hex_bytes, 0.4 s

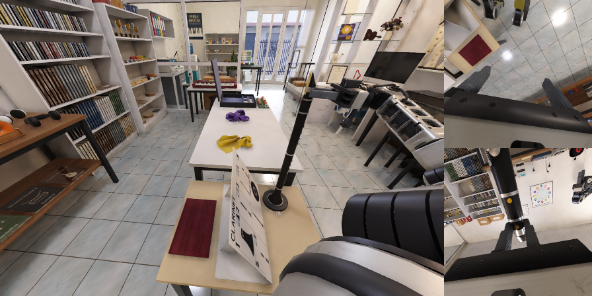R 278 117 475, -99 -5 12, -12 0 -99, 24. L -314 125 44, 0 100 0, -80 0 -60, 110. Base. Camera 654, 0 57 82, 100 0 0

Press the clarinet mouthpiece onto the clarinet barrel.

7FF80080080180D8116A3800800800800800800000800800800
